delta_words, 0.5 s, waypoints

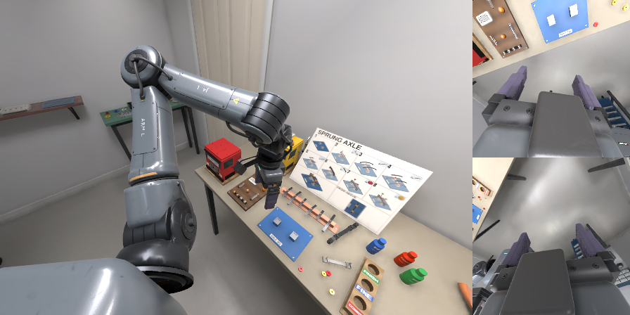R 291 49 -437, 0 100 0, 9 0 -100, 94. L 90 407 324, 0 100 -1, 18 -1 -98, 94. Base. Head 85 39. Camera 679, 0 63 77, 100 0 0

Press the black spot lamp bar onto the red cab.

R right 0 L left 107 down 49 away 164 ccw 21 B500500500
